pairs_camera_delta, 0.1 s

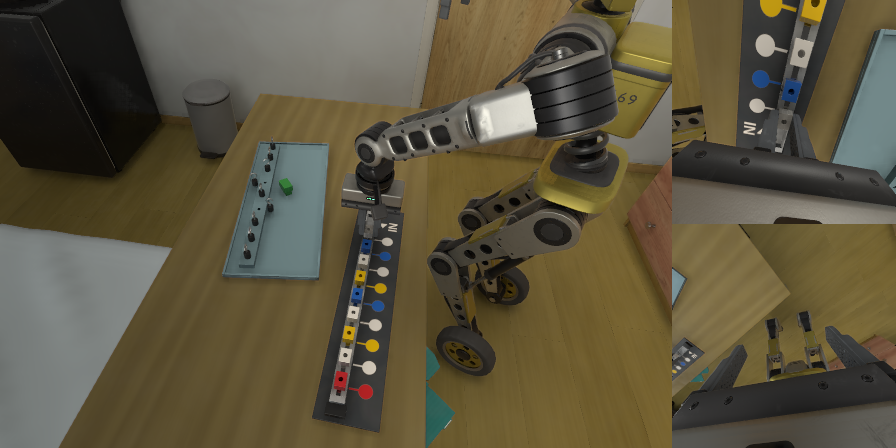R 283 -517 952, -1 68 73, 59 -59 56, 110. L 68 10 821, -1 68 73, -98 -15 13, 17. Base. Camera 641, 1 -68 -73

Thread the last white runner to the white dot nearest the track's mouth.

L: position x=+0 y=+0 z=+0 rotation rx=-0.1 ry=+0.0 rz=+0.0 grip=+11 | base forward=+0 left=+0 turn_left=+0.0
